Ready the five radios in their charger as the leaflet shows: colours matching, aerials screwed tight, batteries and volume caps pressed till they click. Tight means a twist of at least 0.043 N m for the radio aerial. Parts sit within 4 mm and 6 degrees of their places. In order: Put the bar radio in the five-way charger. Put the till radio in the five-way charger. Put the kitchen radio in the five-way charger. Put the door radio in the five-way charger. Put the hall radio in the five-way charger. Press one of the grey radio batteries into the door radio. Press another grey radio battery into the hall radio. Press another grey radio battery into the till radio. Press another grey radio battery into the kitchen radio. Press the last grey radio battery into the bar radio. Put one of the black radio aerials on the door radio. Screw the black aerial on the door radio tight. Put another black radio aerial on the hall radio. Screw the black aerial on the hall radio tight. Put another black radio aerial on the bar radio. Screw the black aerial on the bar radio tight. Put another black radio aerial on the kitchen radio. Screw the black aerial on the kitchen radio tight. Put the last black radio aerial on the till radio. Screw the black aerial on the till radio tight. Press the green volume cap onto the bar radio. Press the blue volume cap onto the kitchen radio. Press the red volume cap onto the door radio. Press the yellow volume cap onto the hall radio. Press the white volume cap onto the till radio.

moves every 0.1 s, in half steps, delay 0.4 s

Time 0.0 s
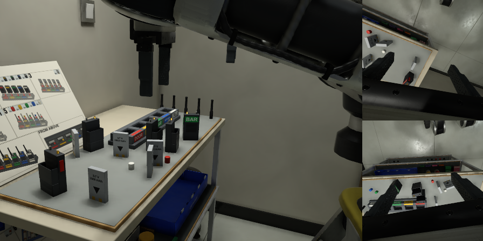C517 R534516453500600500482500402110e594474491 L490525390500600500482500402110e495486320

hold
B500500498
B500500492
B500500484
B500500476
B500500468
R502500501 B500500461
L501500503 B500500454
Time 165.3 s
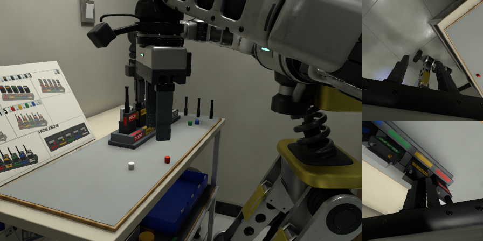C517 R467558505500600500555500416014e520497554 L493537362500600500468500595054e547503318

R501500498500618500500
R501500498500620500500
R499500497498620499500
R499500497498620499500e501490498
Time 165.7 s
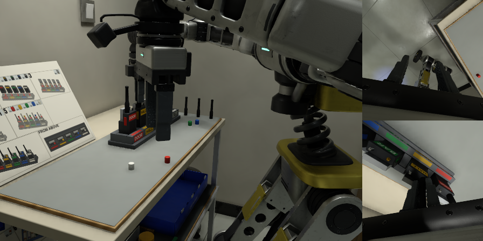C517 R467558505500600500537500407014e520497554 L493537362500600500468500595054e547503318

R499500497500620500500
R498500499500620500500
R498500499500620500500
R498500499500620500500e501492498
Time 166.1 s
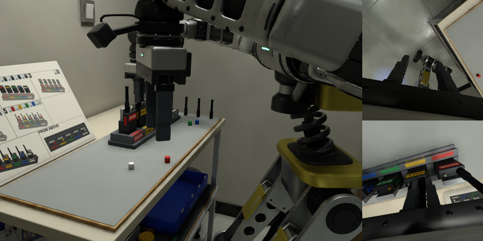C517 R467558504500600500451500413014e519496554 L493537362500600500468500595054e547502318

R498500499500620500500
R497500501499620502500
R497500501499620502500e501490498
R497500501500620500500
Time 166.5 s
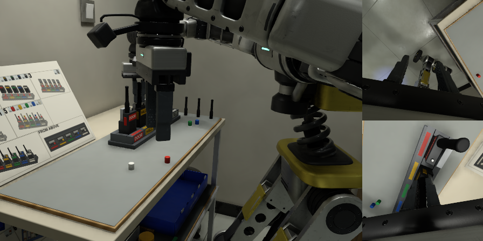C517 R467558504500600500401500483014e519494553 L493537362500600500468500595054e547502318

R497500501500620500500
R497500501500620500500
R499500502499620502500e503488499
R499500502500620500500
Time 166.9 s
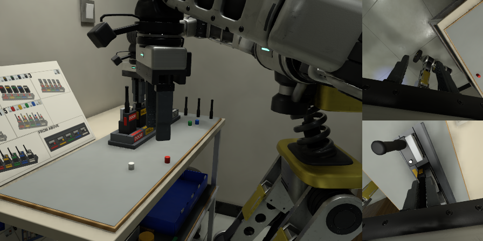C517 R467558504500600500425500566014e519492552 L493537362500600500468500595054e547503318

R499502502500620500500
R501502503500620500500
R501502503500620500500e503488499
R501502503500620500500
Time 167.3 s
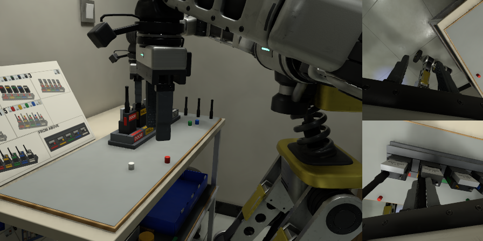C517 R466558504500600500504500600014e519491552 L493537362500600500468500595054e547503318

R502502501500620500500
R502502501500620500500
R502502501500620500500e501488496
R500502500500602500500
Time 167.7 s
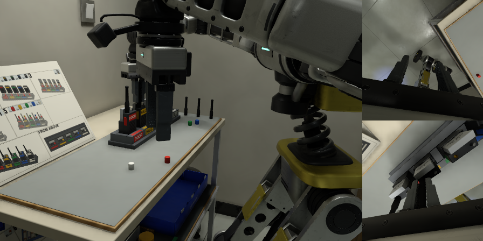C517 R466558505500600500580500560014e520489552 L493537362500600500468500595054e547502318

R500502500500556500500
hold
hold
R500502500500500500510
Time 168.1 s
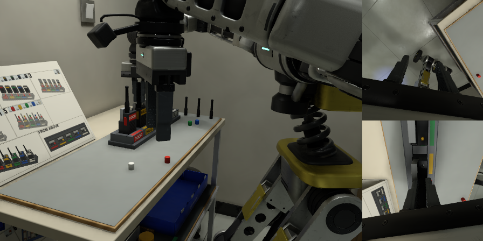C517 R467558505500600500597500475014e520487551 L493537362500600500468500595054e547502318

R500502500500500500509
hold
hold
R500498500499496502500
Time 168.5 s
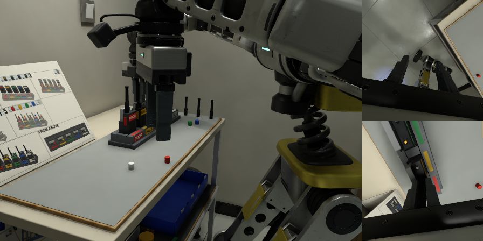C517 R467558505500600500588500452014e520486551 L493537362500600500468500595054e547502318

R499498502500460500500
R497498501500414500500
R497500501500390500500
R498500499500384500500e499506502
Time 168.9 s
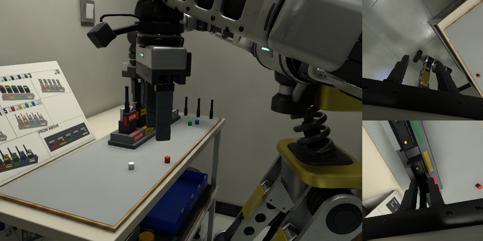C517 R467559505500600500588500452023e520486551 L493537362500600500468500595054e547502318

R498500499500382500500
R496500499500380500500
R498500499500380500500
R499500497500382500500e499508502
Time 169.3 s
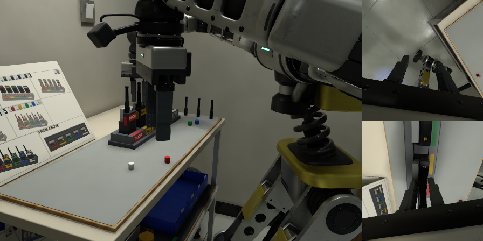C517 R467558505500600500599500513023e520488552 L493537362500600500468500595054e547502318

R501500498500382500500
R501500498500380500500
R501500498500380500500e498504499
R499500497499382502500
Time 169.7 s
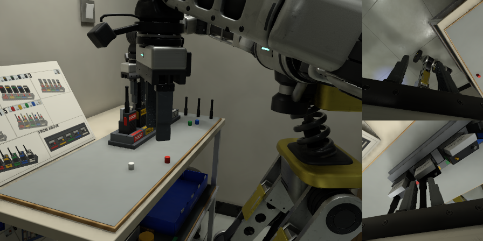C517 R466558505500600500553500585023e519490552 L493537362500600500468500595054e547502318

R499500497499382502500
R501500498500382500500
R503500499500382500500e498504499
R503500499500382500500
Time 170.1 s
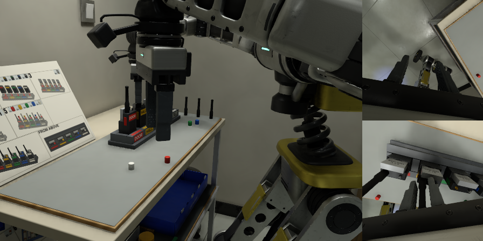C517 R466558505500600500478500598023e519492552 L493537362500600500468500595054e547502318

R502500501500382500500
R502500501500384500487
R502500501500420500500
R502500501500468500500
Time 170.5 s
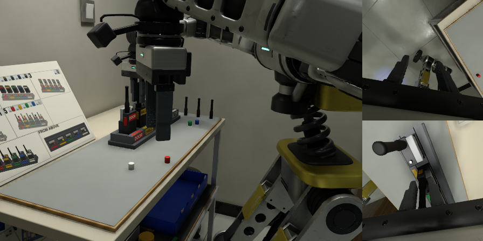C517 R466558504500600500411500546023e519493552 L493537362500600500468500595054e547502318

R500500500500494500500
R500500500500504500500
R498500499500540500495e501490498
R498500499500586500500
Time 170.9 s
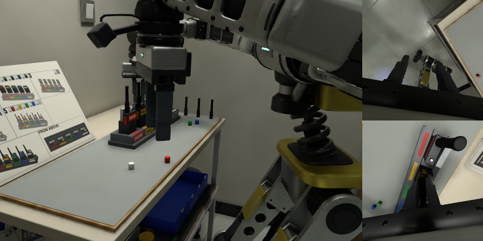C517 R467558504500600500404500471014e519495553 L493537362500600500468500595054e547502318

R498500499500612500500
R497500501500618500500
R497500501500618500500e498490495
R497500501500618500500
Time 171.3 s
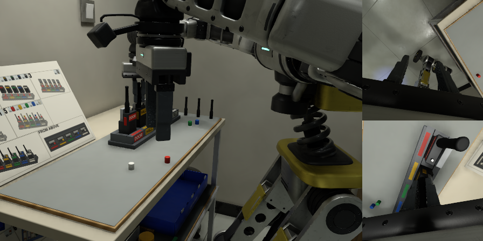C517 R467558504500600500402500479014e519494553 L493537362500600500468500595054e547502318

R497500501500618500500
R499500502500618500500e501490498
R499500502500618500500
R499500502499620502500
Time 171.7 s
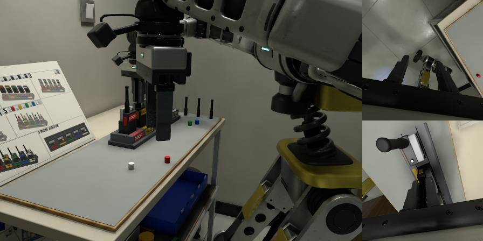C517 R466558504500600500420500560014e519493552 L493537362500600500468500595054e547503318

R499500502499620502500
R501500503500618500500e501486496
R502500501501620498500
R502500501500620500500
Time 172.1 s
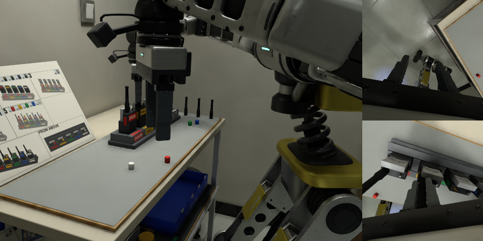C517 R466558505500600500495500600014e519491552 L493537362500600500468500595054e547502318

R502500501500620500500
R502500501500620500504
R500500500500620500500e501486496
R501500498500616500500
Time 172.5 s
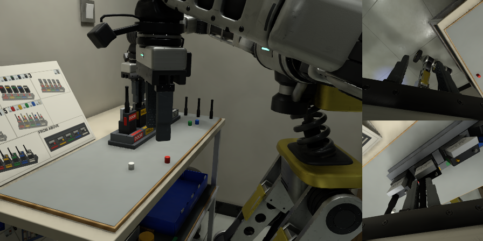C517 R466558505500600500581500559015e519489552 L493537362500600500468500595054e547502318

R501500498500580500500
R500500500500534500500
hold
hold
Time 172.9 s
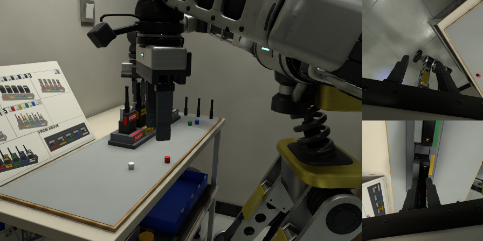C517 R467558505500600500599500486015e520487551 L493537362500600500468500595054e547502318

R500500500500500500510
R500500500500500500509
hold
hold
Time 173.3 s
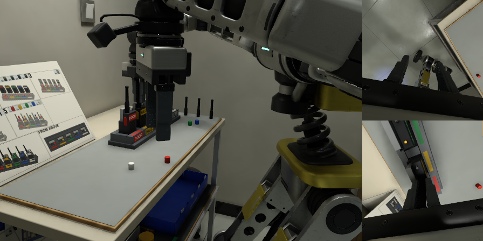C517 R467558505500600500588500452014e520486551 L493537362500600500468500595054e547502318

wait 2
R500476500
R500450500
R500428500
R499420502
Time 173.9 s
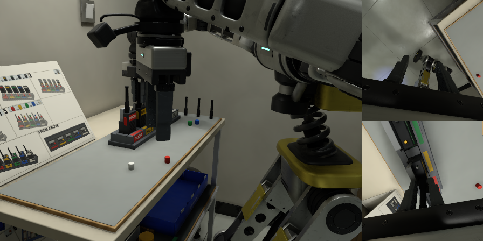C517 R467558505500600500588500452023e520486551 L493537362500600500468500595054e547502318

R500430500
R500448500
R500472500500500500500
hold
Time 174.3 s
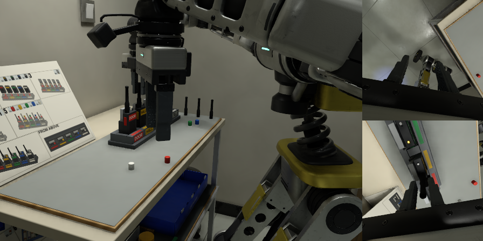C517 R467549505500600500588500452023e521483551 L493537362500600500468500595054e547502318

hold
hold
B500500497
B500500486
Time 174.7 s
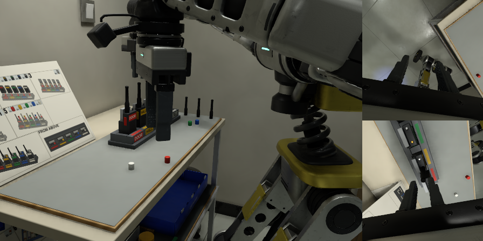C517 R467538505500600500588500452023e523479550 L493537362500600500468500595054e547502318

B500500472
L499500502 B500500457
R501500503 B500500446
R501500503 L499500502 B500500436
L499500502 B500500430
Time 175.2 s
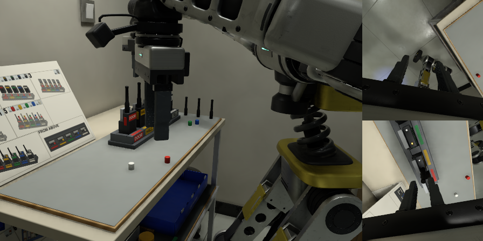C517 R469538508500600500587500450023e527479553 L491537364500600500470500596054e542502319

L499500502 B500500427
B500500427
B500500430
B500500437
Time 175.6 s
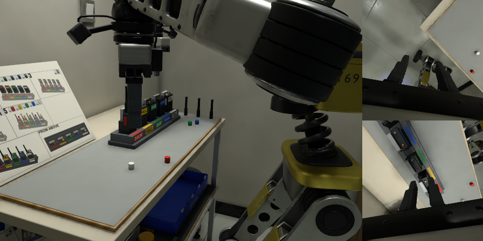C517 R479538524500600500578500438023e542479559 L480537378500600500484500599054e526502326

B500500447
B500500459
B500500472
R498500499 L501500498 B500500487
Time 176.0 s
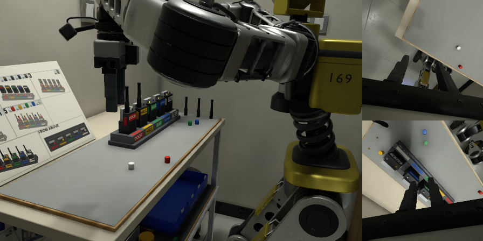C517 R499538544500600500563500422023e568479565 L468537402500600500506500600054e501502341

R497500497 L500500496
hold
R500500500
Re503492497
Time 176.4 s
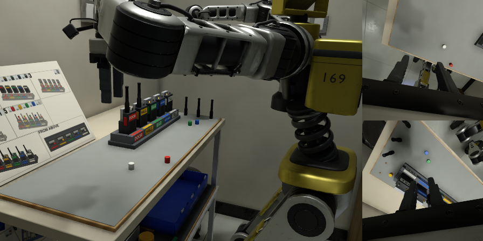C517 R512538554500600500553500415023e584479566 L464537417500600500519500598054e489502352

hold
hold
hold
hold
